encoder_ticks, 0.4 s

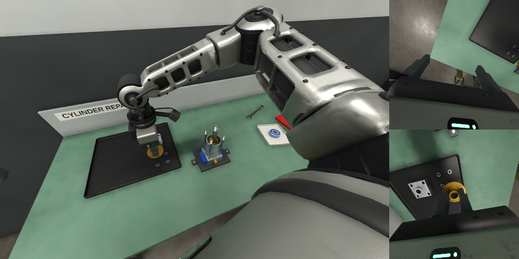R joints 105 26 -112 106 -80 72 -2, 404 -75 123, -1 0 -100, -98 22 1, 23. L joints -31 133 36 112 123 -74 42, 395 257 253, 0 0 -100, 0 -100 0, 110. Torso joints 451. Base. Head -33 45. Camera 109 -44 477, 59 -39 -71, -54 -84 0
3244,2341,770,3250,1136,2866,2026,23,1692,3565,2456,3318,3446,1201,2524,110,451,0,0,2048,1673,2559

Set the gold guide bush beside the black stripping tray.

3152,2152,759,3040,1122,2824,2020,0,1692,3565,2457,3318,3447,1200,2524,110,451,0,0,2048,1674,2559
